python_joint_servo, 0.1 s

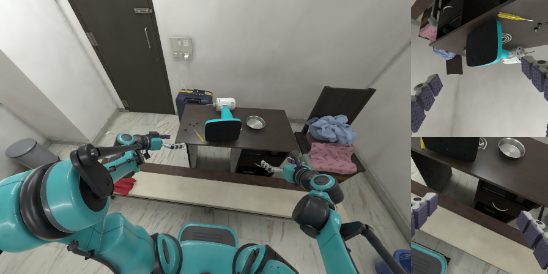R joints 36 -14 131 42 61 119, 429 -285 273, 74 18 -65, 23 -97 -1, 116. L joints 28 12 140 55 78 116, 514 203 263, 56 -61 -56, 59 77 -25, 116. Torso joints 114. Camera 49 7 867, 64 6 -77, 9 -100 0
right.servo_j([0.632, -0.252, 2.283, 0.734, 1.059, 2.079])
right.gripper.move(0.116)
left.servo_j([0.490, 0.208, 2.437, 0.962, 1.364, 2.023])
left.gripper.move(0.116)
torso.move(0.114)

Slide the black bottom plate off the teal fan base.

right.servo_j([0.632, -0.245, 2.295, 0.734, 1.059, 2.079])
left.servo_j([0.490, 0.217, 2.449, 0.962, 1.364, 2.023])
torso.move(0.090)
